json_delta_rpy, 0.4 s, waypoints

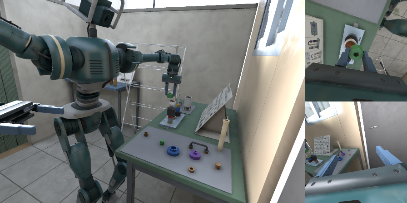R 320 -362 264, 82 57 -4, 57 -82 0, 110. L 323 324 204, 0 -2 -100, -97 -23 0, 37. Base. Camera 759 -516 458, -53 79 -31, 82 57 7

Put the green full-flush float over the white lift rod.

{"right": {"position": {"x": 0.0, "y": 0.1, "z": 0.1}}, "left": {"position": {"x": -5.0, "y": 150.1, "z": -0.6}, "rotation": {"roll": 1.3, "pitch": 0.2, "yaw": -0.1}, "grip": 0.00}}
